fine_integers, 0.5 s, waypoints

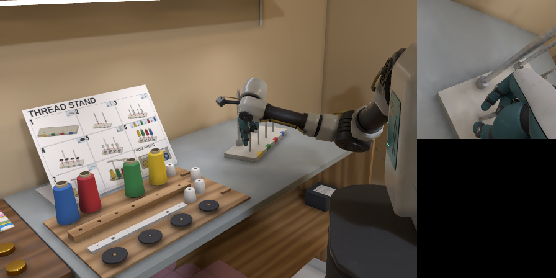R 438 -598 69, 0 -1 -100, 34 -94 1, 8, tips 15 30 125, 16 64 126, 6 43 73, -10 40 65, -21 39 60. Base. Camera 192 614 523, 28 -90 -34, -96 -28 -5
43809,-59770,6857,30795,5472,-40,828,1500,3021,12465,1562,6370,12586,574,4327,7321,-965,4042,6517,-2142,3892,5973,0,0,0

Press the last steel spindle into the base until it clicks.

43809,-59770,8357,30965,5491,-29,1171,1500,2821,12465,1462,6570,12586,677,4438,7636,-964,4054,6635,-2110,3906,5911,-20,-42,-2
